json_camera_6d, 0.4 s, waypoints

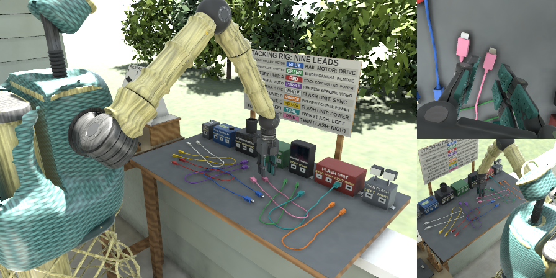R 251 137 1445, 3 93 37, 95 -14 29, 33. Base. Camera 739, -2 -92 -38
{"arm": {"position": [0.251, 0.137, 1.445], "rotation": [-0.325, -0.347, 0.880, 0.946, -0.144, 0.292], "gripper": 0.033}, "base": [0.000, 0.000, 0.000]}

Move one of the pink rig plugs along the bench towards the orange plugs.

{"arm": {"position": [0.254, 0.167, 1.457], "rotation": [-0.331, -0.353, 0.875, 0.943, -0.146, 0.297], "gripper": 0.030}, "base": [0.000, 0.000, 0.000]}
